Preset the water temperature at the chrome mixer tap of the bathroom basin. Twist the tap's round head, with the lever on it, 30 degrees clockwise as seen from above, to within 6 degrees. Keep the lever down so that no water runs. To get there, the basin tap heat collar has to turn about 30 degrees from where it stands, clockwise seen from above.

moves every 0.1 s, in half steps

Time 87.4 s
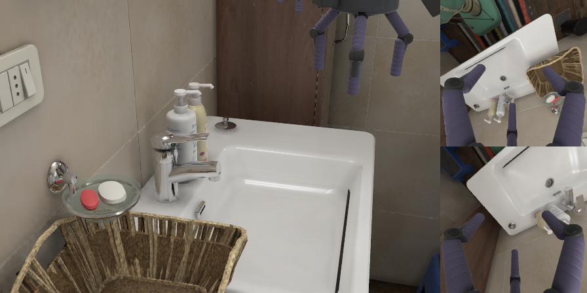C526 R542556531500600500473500404102e630502522 L544557416500600500473500404102e625488384

R503498499 L502496501500500500474
L499500508501498503500
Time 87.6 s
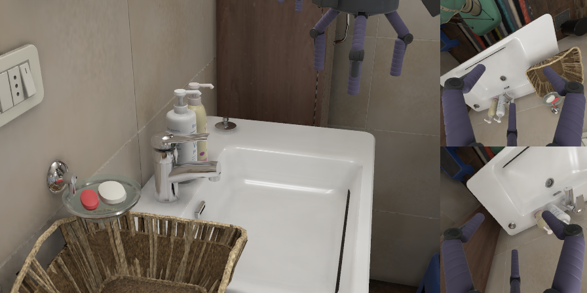C526 R542556531500600500473500404102e630502522 L544557416500600500473500404102e625488384

L488504523502496505500
L477512545505492509500
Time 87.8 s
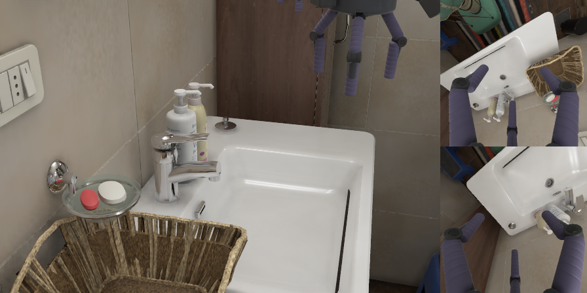C526 R542556531500600500473500404102e630502522 L543558418499600501474500403087e625488384

L464520565506490511500
L452528584509486515500
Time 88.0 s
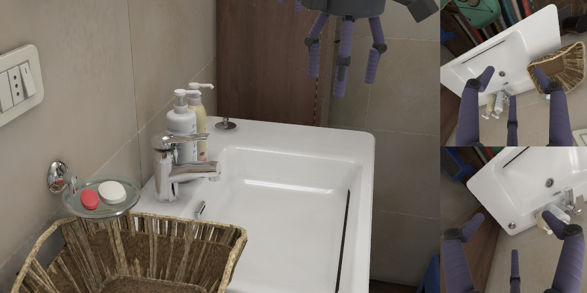C526 R542556531500600500473500404102e630502522 L539560423496600502477501403076e623489386

L442532597510484517500
R504496502 L437536606511482520500
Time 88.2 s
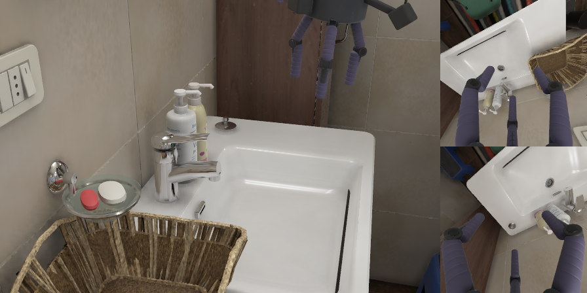C526 R542556531500600500473500404102e630502522 L534563431491599505482503402076e619490389

L433538609513482521500
L433540609515480521500
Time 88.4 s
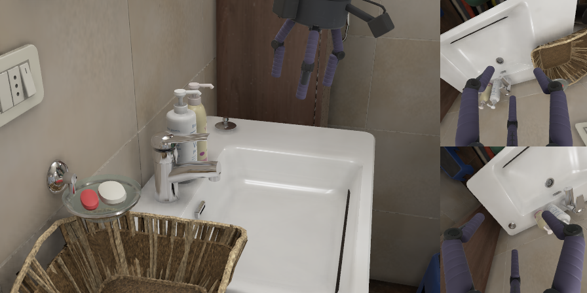C526 R542556531500600500473500404102e630501522 L528566440485599507487505401076e615491393

L431542610514480523500
L429542607514480523500
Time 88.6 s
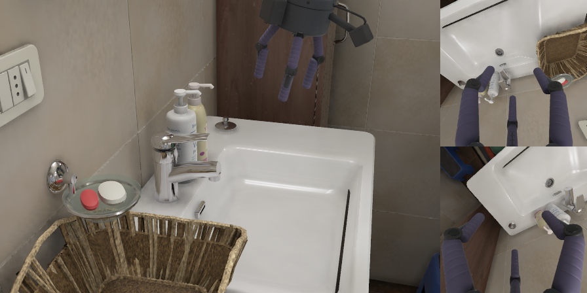C526 R542556531500600500473500404102e630501522 L523570448479597509492508401076e611493397

L426542606512480522500
L425546603513480521500
